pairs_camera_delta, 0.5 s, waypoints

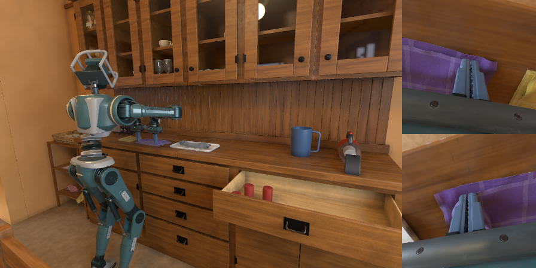R -353 60 1700, 3 98 20, -85 -8 52, 2. L -514 45 1798, 4 98 20, -85 -7 52, 2. Base. Camera 599, -3 -98 -20

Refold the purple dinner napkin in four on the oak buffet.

R: position x=-4 y=+6 z=-6 rotation rx=-0.1 ry=-0.1 rz=+0.1 grip=+1 | L: position x=-4 y=+6 z=-5 rotation rx=-0.1 ry=+0.0 rz=+0.1 grip=+1 | base forward=+0 left=+0 turn_left=+0.0
